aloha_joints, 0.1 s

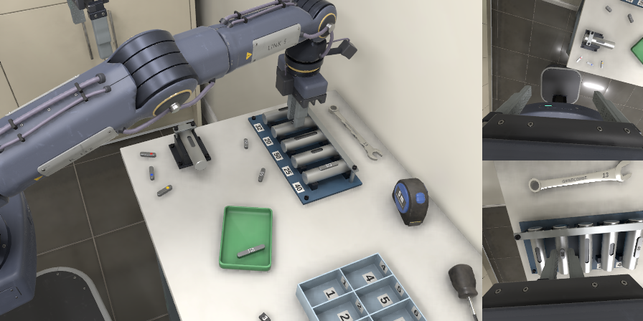R joints -3 75 10 25 -30 84 19, 693 -165 52, -1 0 -100, -17 -99 0, 17. L joints -41 23 0 93 -15 78 46, 377 8 256, 0 0 -100, 0 -100 0, 110. Torso joints 522. Camera 199 -710 699, 38 57 -73, 84 -54 2
[-0.714, 0.406, -0.007, 1.615, -0.268, 1.361, 0.795, 1.00, -0.046, 1.306, 0.180, 0.436, -0.526, 1.462, 0.339, 0.15, 0.522]

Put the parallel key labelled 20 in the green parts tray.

[-0.714, 0.406, -0.007, 1.615, -0.268, 1.361, 0.795, 1.00, -0.045, 1.308, 0.180, 0.432, -0.525, 1.463, 0.337, 0.00, 0.522]
